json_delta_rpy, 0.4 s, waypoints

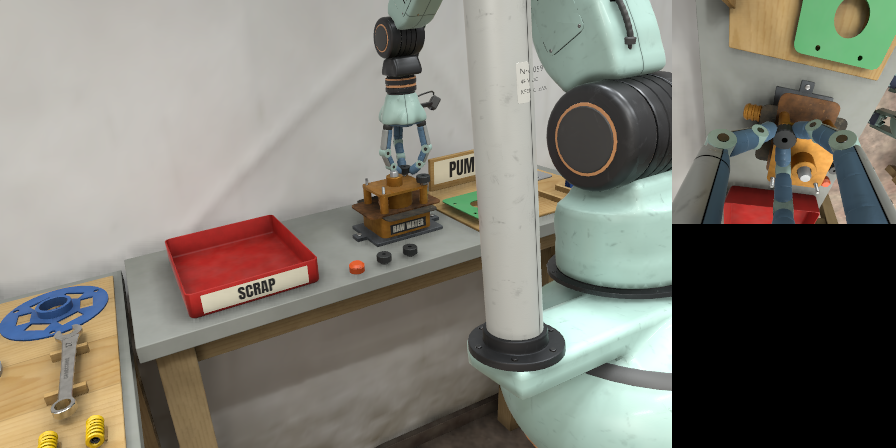R 454 -1 110, -1 0 -100, -95 32 1, 19, tips 0 -17 146, 15 10 147, -15 7 146. Base. Camera -411 515 408, 86 -35 -38, -41 -91 -9

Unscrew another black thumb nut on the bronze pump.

{"arm": {"position": {"x": -0.8, "y": 0.3, "z": 0.9}, "rotation": {"roll": -0.1, "pitch": 0.0, "yaw": 7.8}, "grip": 0.03, "thumb": {"thumb_x": 0.0, "thumb_y": 18.2, "thumb_z": -9.7}, "index": {"index_x": -24.0, "index_y": -15.0, "index_z": -16.0}, "middle": {"middle_x": 24.0, "middle_y": -10.0, "middle_z": -14.0}}, "base": {"forward": -0.1, "left": -0.1, "turn_left": 0.0}}
